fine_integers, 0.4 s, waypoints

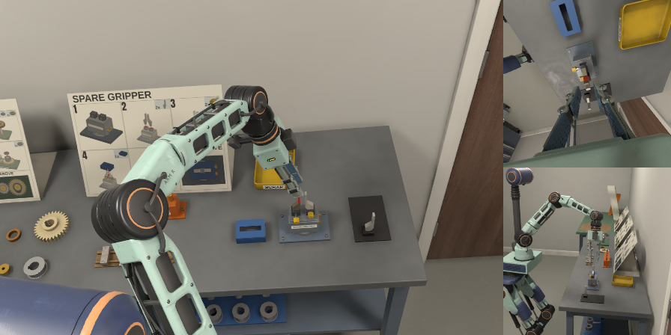R 559 -76 1044, 3 -31 -95, 99 11 0, 30. Camera -206 -157 2002, 64 15 -75, 11 -99 -10
55859,-7556,104430,19304,21556,-3075,3018

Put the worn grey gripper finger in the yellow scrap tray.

55779,-7526,100092,19247,21621,-2952,2031
